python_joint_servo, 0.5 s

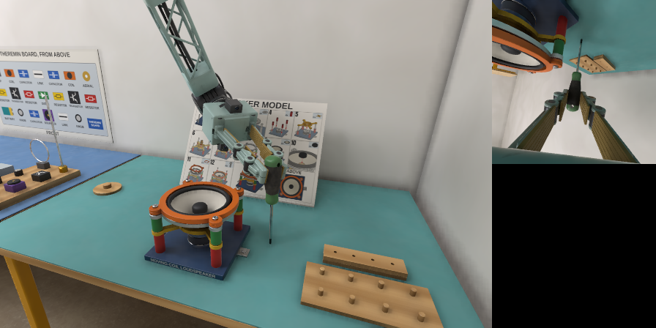R joints 16 51 97 -57 91 -27, 590 -462 174, -68 -68 -28, 70 -71 1, 32. Torso joints 19. Camera 95 -565 375, 89 27 -36, 30 -95 2
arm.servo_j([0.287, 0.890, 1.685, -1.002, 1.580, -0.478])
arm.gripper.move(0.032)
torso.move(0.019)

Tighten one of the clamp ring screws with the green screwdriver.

arm.servo_j([0.290, 0.889, 1.686, -0.995, 1.566, -0.484])
arm.gripper.move(0.029)
